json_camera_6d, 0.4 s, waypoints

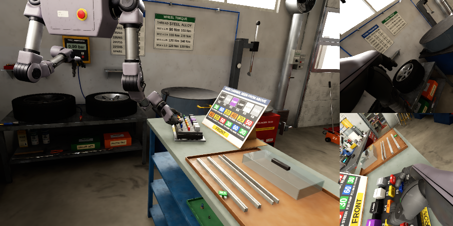R 76 43 1302, 87 43 24, -6 58 -81, 23, tips 15 20 108, 23 72 109, 5 43 74, -11 40 66, -27 37 59. L -636 -297 1519, -5 70 72, -27 68 -68, 96, tips 15 12 123, 26 -105 124, 5 -106 125, -16 -106 122, -40 -102 103. Base. Camera 508, 5 -95 -29
{"right": {"position": [0.076, 0.043, 1.302], "rotation": [0.492, -0.693, -0.526, -0.059, 0.577, -0.815], "gripper": 0.023, "thumb": [0.015, 0.020, 0.108], "index": [0.023, 0.072, 0.109], "middle": [0.005, 0.043, 0.074], "ring": [-0.011, 0.040, 0.066], "little": [-0.027, 0.037, 0.059]}, "left": {"position": [-0.636, -0.297, 1.519], "rotation": [0.961, 0.227, -0.157, -0.272, 0.681, -0.680], "gripper": 0.096, "thumb": [0.015, 0.012, 0.123], "index": [0.026, -0.105, 0.124], "middle": [0.005, -0.106, 0.125], "ring": [-0.016, -0.106, 0.122], "little": [-0.040, -0.102, 0.103]}, "base": [0.000, 0.000, 0.000]}

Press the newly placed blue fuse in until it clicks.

{"right": {"position": [0.073, 0.054, 1.306], "rotation": [0.493, -0.691, -0.529, -0.060, 0.580, -0.813], "gripper": 0.023, "thumb": [0.016, 0.020, 0.108], "index": [0.023, 0.072, 0.109], "middle": [0.005, 0.043, 0.074], "ring": [-0.011, 0.040, 0.066], "little": [-0.027, 0.037, 0.059]}, "left": {"position": [-0.636, -0.297, 1.519], "rotation": [0.961, 0.227, -0.157, -0.272, 0.681, -0.680], "gripper": 0.096, "thumb": [0.015, 0.012, 0.123], "index": [0.026, -0.105, 0.124], "middle": [0.005, -0.106, 0.125], "ring": [-0.016, -0.106, 0.122], "little": [-0.040, -0.102, 0.103]}, "base": [0.000, 0.000, 0.000]}
